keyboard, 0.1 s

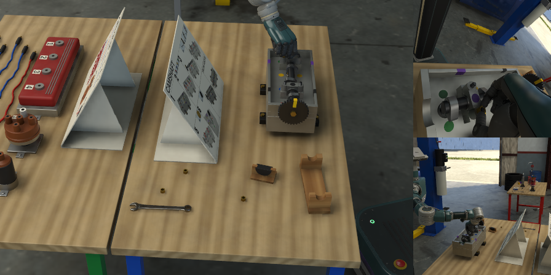R 252 1161 1802, 0 100 0, 67 0 -74, 1, tips 18 35 106, 18 58 108, 7 44 68, -10 40 61, -21 40 55. Base. Camera 1308, 0 64 77, 100 0 0

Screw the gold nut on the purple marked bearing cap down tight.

> e5 x1
